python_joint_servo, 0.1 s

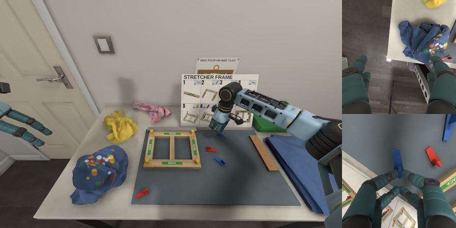R joints 76 54 -79 87 82 -89 -92, 526 -305 873, 1 0 -100, -55 83 -1, 0, tips 19 -7 130, 19 10 130, -19 6 130, -19 -4 130. L joints 118 77 -91 107 -76 113 -58, 399 372 1082, 0 0 -100, 0 -100 0, 112, tips 19 66 131, 19 -66 131, -19 -66 131, -19 66 131. Torso joints 649. Base. Camera 137 -12 1356, 74 -11 -66, -14 -99 0
right.servo_j([1.335, 0.943, -1.374, 1.513, 1.426, -1.562, -1.601])
right.gripper.move(0.000)
right.move_thumb(0.019, -0.007, 0.130)
right.move_index(0.019, 0.010, 0.130)
right.move_middle(-0.019, 0.006, 0.130)
right.move_ring(-0.019, -0.004, 0.130)
left.servo_j([2.055, 1.347, -1.584, 1.863, -1.322, 1.976, -1.004])
left.gripper.move(0.112)
left.move_thumb(0.019, 0.066, 0.131)
left.move_index(0.019, -0.066, 0.131)
left.move_middle(-0.019, -0.066, 0.131)
left.move_ring(-0.019, 0.066, 0.131)
torso.move(0.649)
base.move(0.000, 0.000, 0.000)

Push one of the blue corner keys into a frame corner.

right.servo_j([1.317, 0.904, -1.364, 1.631, 1.413, -1.577, -1.231])
right.move_thumb(0.019, 0.008, 0.123)
right.move_index(0.019, -0.013, 0.118)
right.move_middle(-0.019, -0.015, 0.117)
right.move_ring(-0.019, 0.017, 0.117)
